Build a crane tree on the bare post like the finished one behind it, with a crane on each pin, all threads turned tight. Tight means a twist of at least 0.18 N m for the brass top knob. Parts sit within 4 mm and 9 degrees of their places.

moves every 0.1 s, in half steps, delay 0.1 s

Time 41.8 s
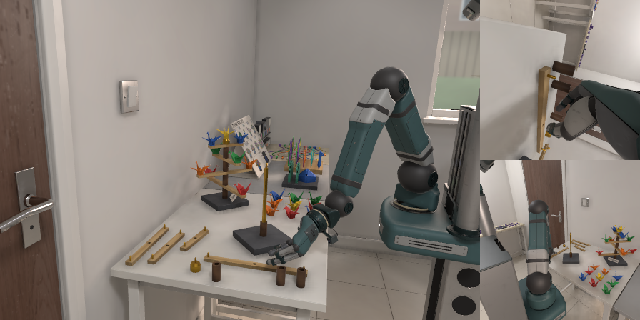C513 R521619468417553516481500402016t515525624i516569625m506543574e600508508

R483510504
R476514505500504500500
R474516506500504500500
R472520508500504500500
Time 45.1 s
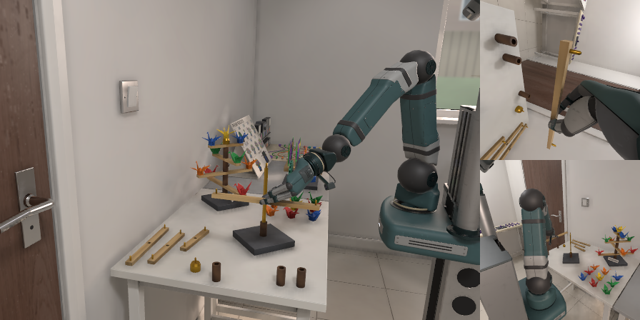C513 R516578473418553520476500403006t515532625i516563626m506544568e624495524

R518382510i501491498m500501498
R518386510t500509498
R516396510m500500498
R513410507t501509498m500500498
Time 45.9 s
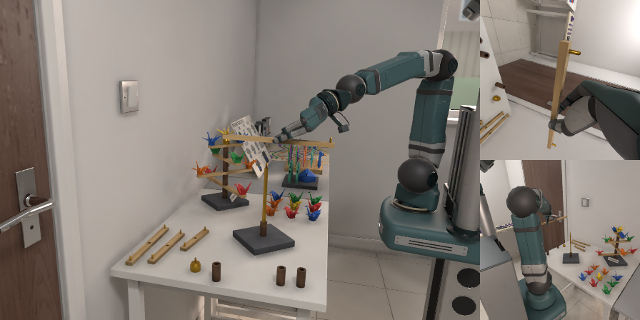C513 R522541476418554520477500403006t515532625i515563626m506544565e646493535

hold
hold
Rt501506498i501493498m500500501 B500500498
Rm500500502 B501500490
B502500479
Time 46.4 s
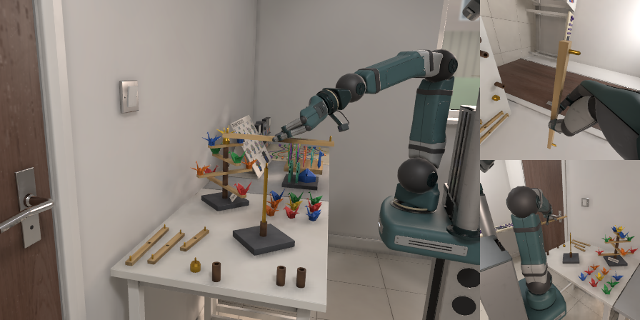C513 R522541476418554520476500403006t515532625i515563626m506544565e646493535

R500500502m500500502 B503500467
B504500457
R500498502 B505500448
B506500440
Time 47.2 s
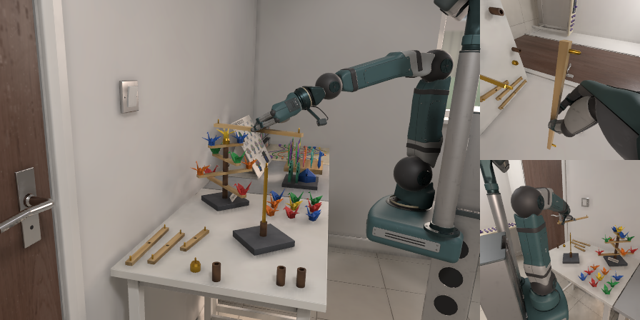C513 R510541517427553542450500413007t515532625i516562626m506544567e646493539

R500500502 B508499418
B508499418
B508499419
B508499423
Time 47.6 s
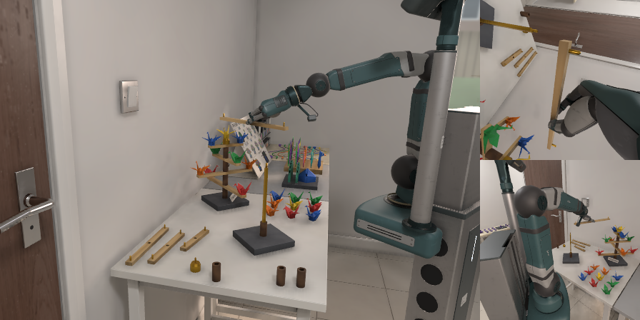C513 R508541553439553558431500427007t515532625i516562626m506544567e646493543

B507499428
B506500434
B505500442
B505500450
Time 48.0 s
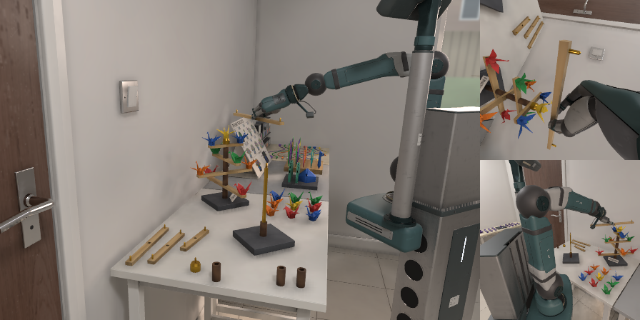C513 R515541585453553570417500444007t515532625i516562626m506544567e647493546

B504500460
R500500498 B503500470
B502500482
R500498498 B500500492
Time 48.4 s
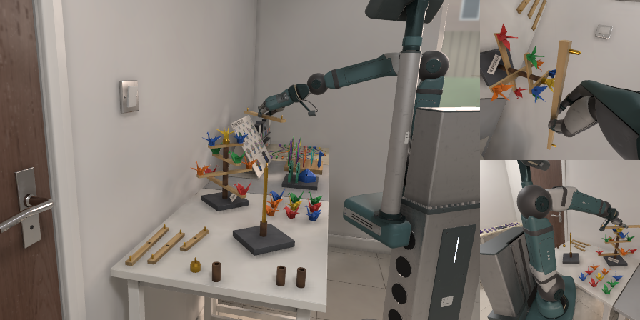C513 R521541603461554575411500454007t515532625i516562626m506544567e647493547

B495500498
B486500499
B476500498
B465500497
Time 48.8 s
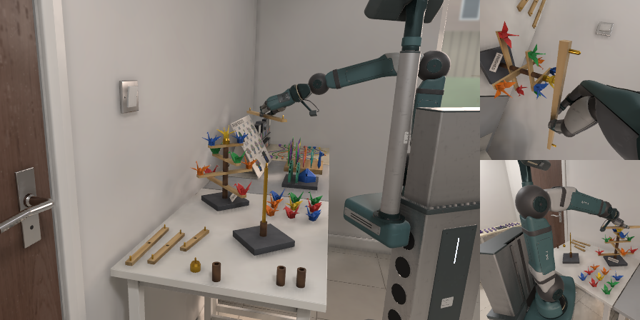C513 R523541603462554576410500456007t515532625i516562626m506544567e648493545

B456500496
B448500495
B442500494
B437500494
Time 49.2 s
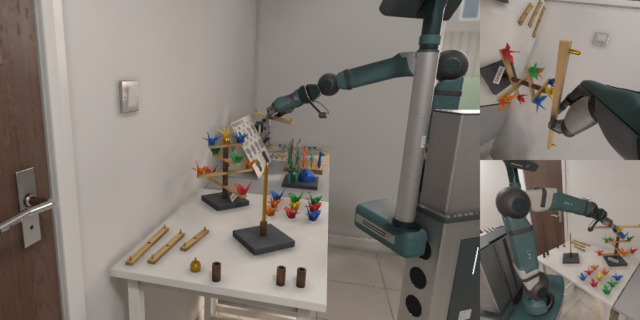C513 R529541587463554576410500456007t515532625i516562626m506544567e654493529

B433500494
B430500493
B429501493
B430501493
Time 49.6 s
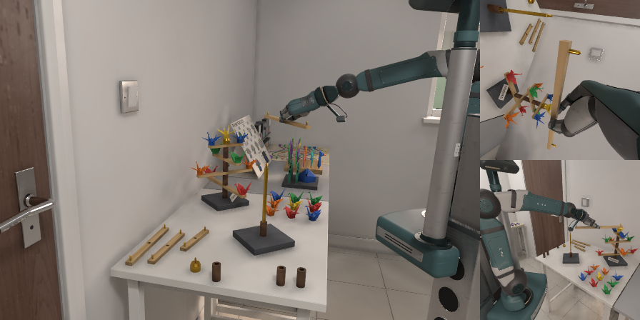C513 R539541563464554577409500458007t515532625i516562626m506544567e663493502

B433500495
B437500496
B442500495
B449500494
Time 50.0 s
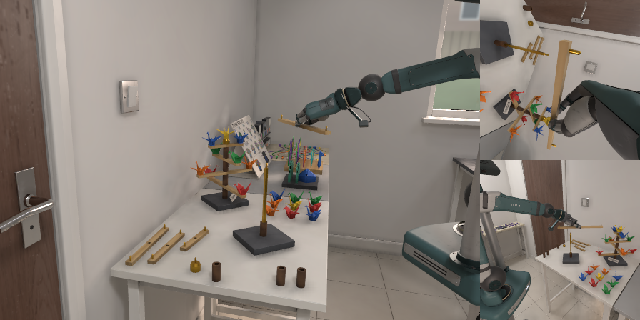C513 R549541537466553577409500460007t515532625i516562626m506544567e671493475

B457500496
B466500496
B475500497
B486500498
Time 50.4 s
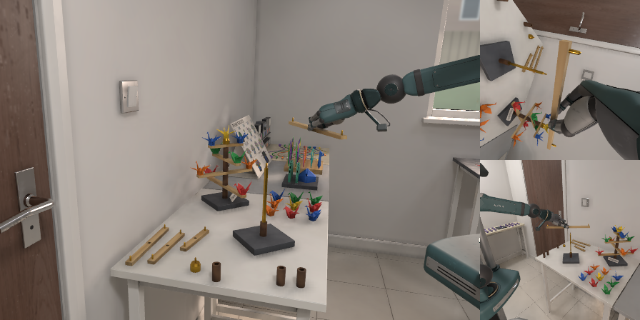C513 R555541521467553578408500461007t515532625i516562626m506544567e676493457

hold
hold
hold
hold
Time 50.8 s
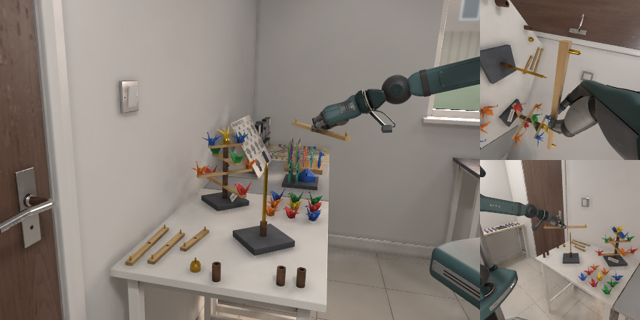C513 R556541519467554578408500461007t515532625i516562626m506544567e677493453

hold
R500500500
hold
hold
hold
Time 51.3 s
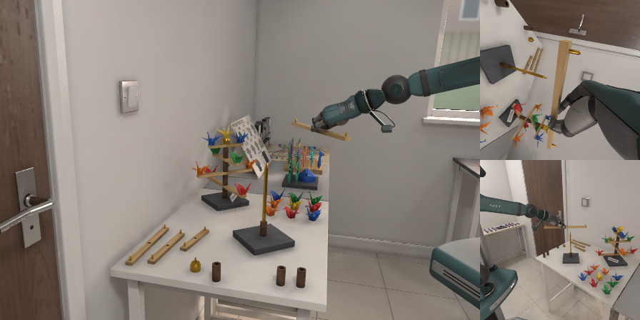C513 R556541518467553578408500461007t515532625i516562626m506544567e677493453

R497496497
R491494494500498500500
R476500486500496500500
R462510477500492500500
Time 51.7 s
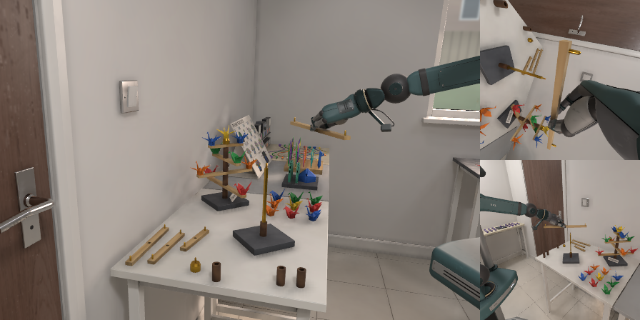C513 R555540517466554577408500460007t515532625i516562626m506544567e677493454

R448520468500490500500
R439528461500488500500
R438532459500488500500
R438532459500488500500
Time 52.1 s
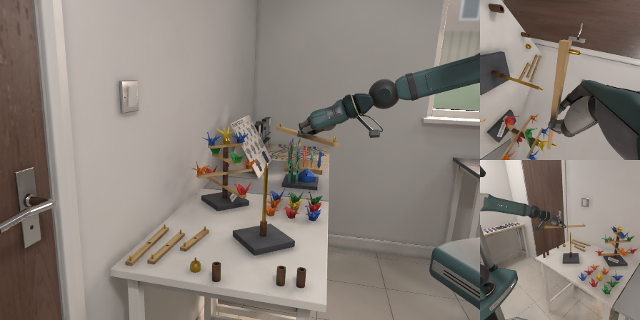C513 R543545511461554575412500453007t515532625i516562626m506544567e670493457

R438532459500488500500
R436534459500488500500
R443538462498490500500
R456540469500492500500
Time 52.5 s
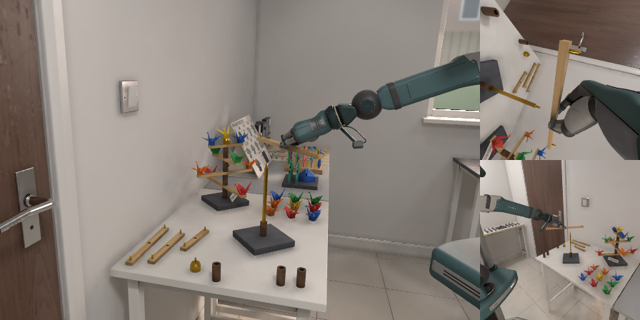C513 R530552503455554571416500446007t515532625i516562626m506544567e659494460

R472538479
R486532489500498502500
R495518493
R499506496
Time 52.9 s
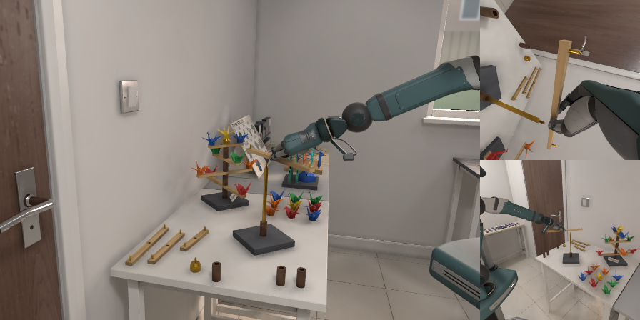C513 R525560499453554570417500444007t515532625i516562626m506544567e652495461

hold
hold
R500512500
R500522500498500498500
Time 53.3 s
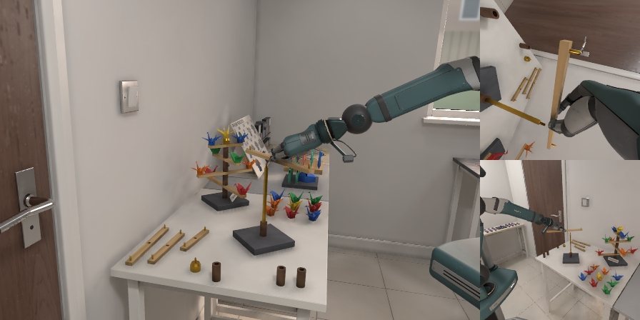C513 R524560499453554569417500444007t515532625i516562626m506544567e652495461

R498522500491504494500
R496514499484508490500
R496508499480510487500
R494506499482508488500
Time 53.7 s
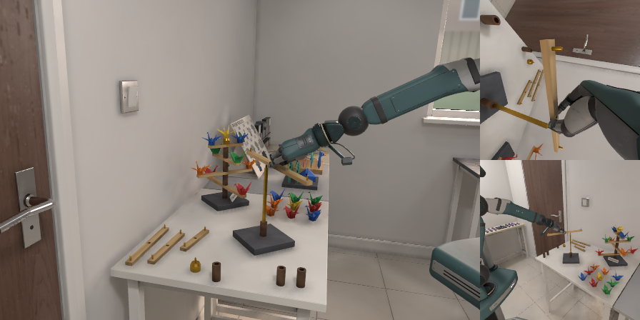C513 R524564499458562566415500447007t515532625i516562626m506544567e649496462

R496502499489506493500
R498496500495502497500
R500484500
R500478500
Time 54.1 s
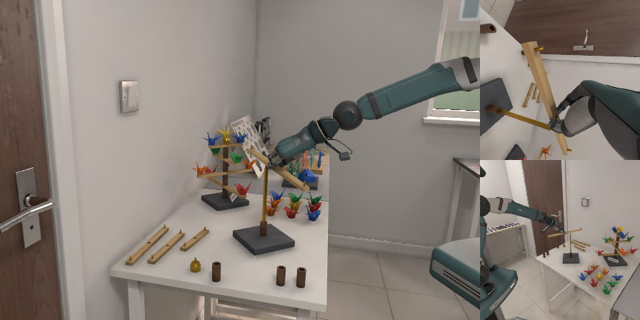C513 R524565499464568563414500450007t515532625i516562626m506544567e647497462

R499478504
R495484511500502500500
R486492527500504500500
R476496542500506500500
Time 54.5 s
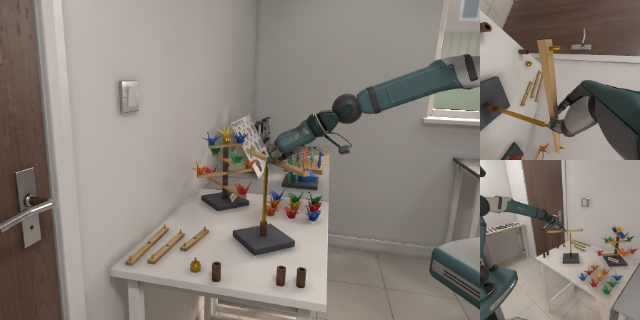C513 R523561500464568563413500451007t515532625i516562626m506544567e648497462

R474498543500506500500
R480500534500506502500
R489500520
hold
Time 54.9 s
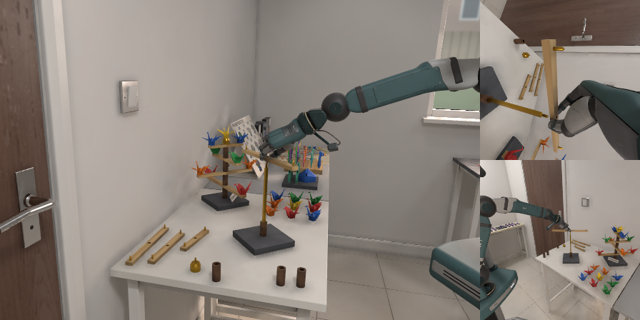C513 R518561508467569565411500454007t515532625i516562626m506544567e642499465

hold
hold
R502506500
R504512501500502502500
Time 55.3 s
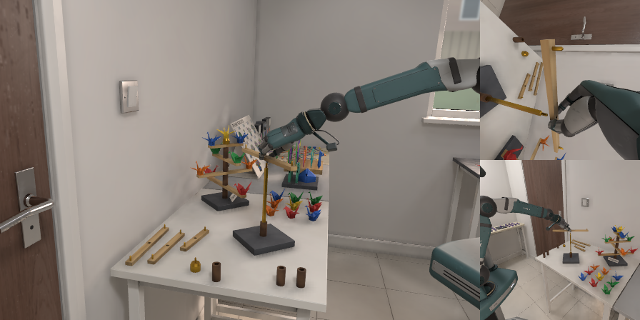C513 R518561508467568565411500454007t515532625i516562626m506544567e642499465

R502516500
R500518500
R500520500
R500520500
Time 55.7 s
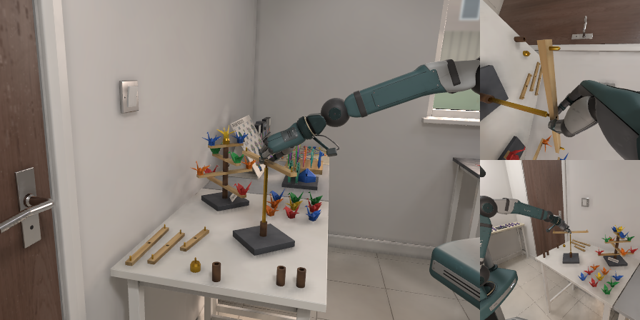C513 R518564509466568565411499455007t515532625i516562626m506544567e641499465

R502518500
R500520498
R500524498
R500530500
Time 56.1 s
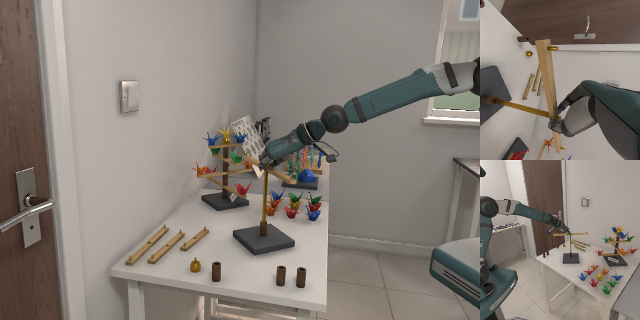C513 R518568509466568565411499455007t515532625i516562626m506544567e640500466

R500542500
R500554500
R500566500
R500574500
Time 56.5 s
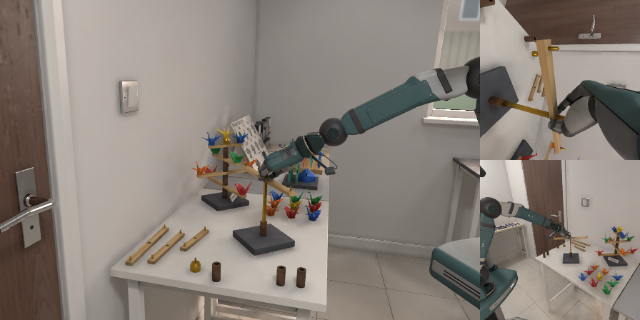C513 R518578509466568565411499455007t515532625i516562626m506544567e637501467

R502580498
R500580498
R500576498
R500572500500500500500
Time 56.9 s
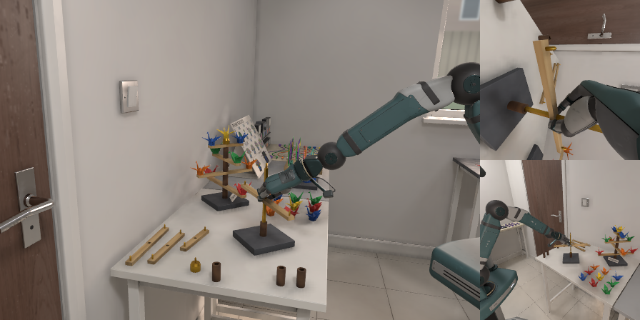C513 R518595509466568565411499455007t515532625i516562626m506544567e630505469

R502562500
R500550498
R500534498503498503500
R502524498505496505500
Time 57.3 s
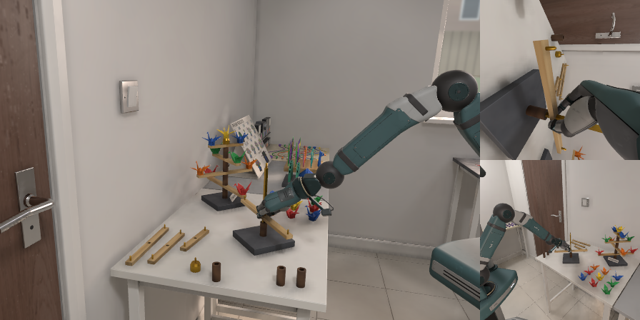C513 R518607508466568565411499455007t515532625i516562626m506544567e624509471

R502512498
hold
R500500498500500500500
hold
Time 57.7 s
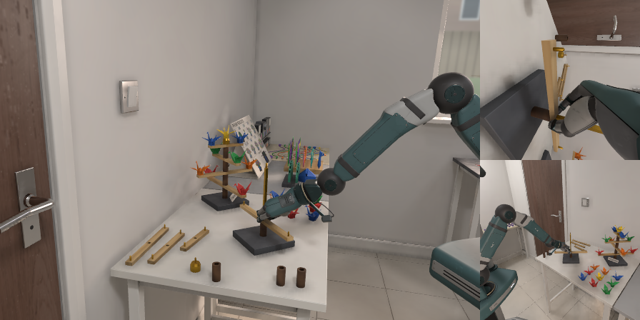C513 R518609508464566566411498454007t515532625i516562626m506544567e622511471

Rt501505499i500495499
Rt500502500i500498500
Rt500499500i500501500
Rt500497500i500503500
Rt500495500i500505500
Rt501492499i500509499m500500502
Rt501494499i500506499
Rt501497500m500500502
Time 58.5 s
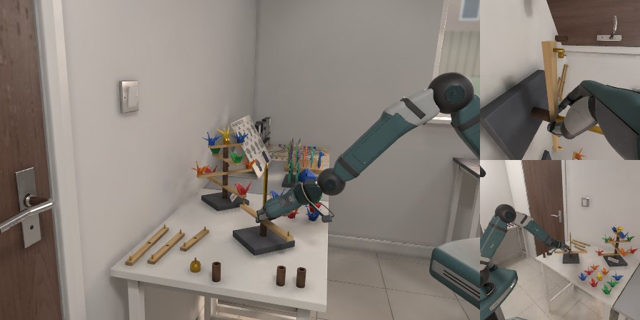C513 R518609508464566566411498454013t514527625i515567626m506544568e622511471

Ri499500500m500500502
Ri500499500m500500502
R502496498i500499500m500500502
R507488489500498500500m500500502
R514476476500496500500m500500502
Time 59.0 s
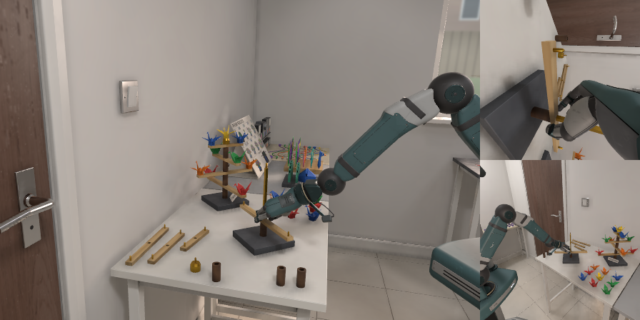C513 R518609508464566566411498454020t515523625i515571625m506544571e622510471

R520464468496498501500m500500502
R523460460487504503500
R525468454470512504500
R525480452455522506500
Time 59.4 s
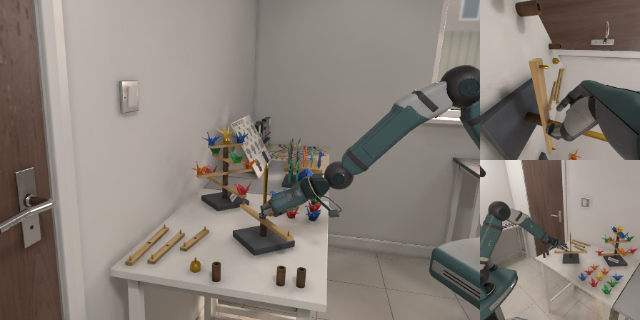C513 R522603502463568563412495453020t515523625i515571625m506544573e628506468

R527490453447528506500
R527498455445530506500
R525500454445530506500
R524504456445532506500
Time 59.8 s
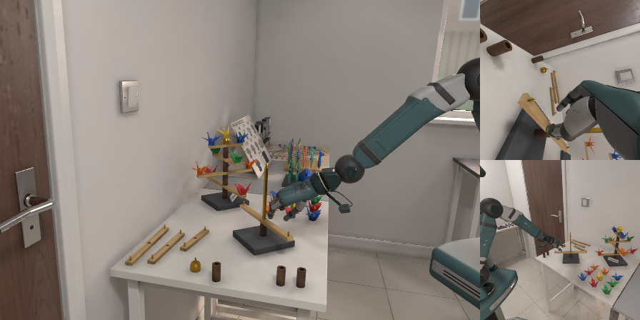C513 R528601491469585542406478475020t515523625i515571625m506544574e635502465

R524504456447532506500
R524506456447532506500
R524506456448532504500
R526506457446534504500
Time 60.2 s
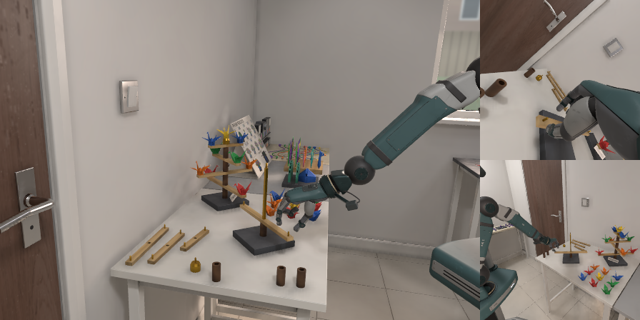C513 R532602482471594518405470504020t515523625i515571625m506544574e639500463

R526506457446534504500
R527508455446534502500
R527512455446534502500
R525514454448534503500
